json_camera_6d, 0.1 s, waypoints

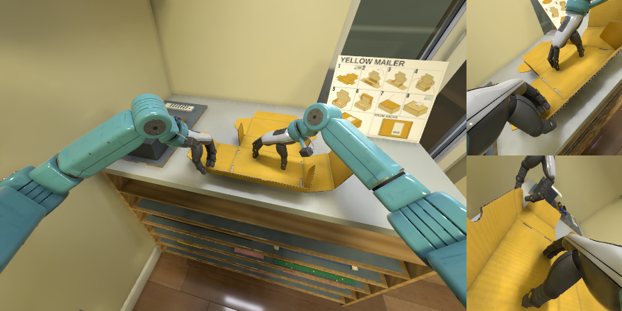R 121 15 600, -1 72 69, -83 -39 39, 88, tips 15 -5 124, 21 98 126, 4 98 125. L -78 32 526, 14 84 52, -43 53 -73, 23, tips 15 -28 124, 21 -65 125, 4 -66 126. Base. Head 14 43. Camera 1315, 0 -73 -68
{"right": {"position": [0.121, 0.015, 0.600], "rotation": [-0.552, 0.575, -0.604, -0.834, -0.391, 0.389], "gripper": 0.088, "thumb": [0.015, -0.005, 0.124], "index": [0.021, 0.098, 0.126], "middle": [0.004, 0.098, 0.125]}, "left": {"position": [-0.078, 0.032, 0.526], "rotation": [0.893, 0.119, -0.433, -0.427, 0.527, -0.735], "gripper": 0.023, "thumb": [0.015, -0.028, 0.124], "index": [0.021, -0.065, 0.125], "middle": [0.004, -0.066, 0.126]}, "base": [0.000, 0.000, 0.000], "head": [0.251, 0.748]}

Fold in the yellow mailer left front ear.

{"right": {"position": [0.122, 0.027, 0.609], "rotation": [-0.549, 0.571, -0.611, -0.836, -0.380, 0.396], "gripper": 0.073, "thumb": [0.014, 0.002, 0.126], "index": [0.021, 0.098, 0.126], "middle": [0.003, 0.102, 0.126]}, "left": {"position": [-0.073, 0.034, 0.543], "rotation": [0.897, 0.118, -0.427, -0.426, 0.491, -0.760], "gripper": 0.023, "thumb": [0.016, -0.028, 0.125], "index": [0.021, -0.065, 0.125], "middle": [0.004, -0.065, 0.125]}, "base": [0.000, 0.000, 0.000], "head": [0.262, 0.745]}
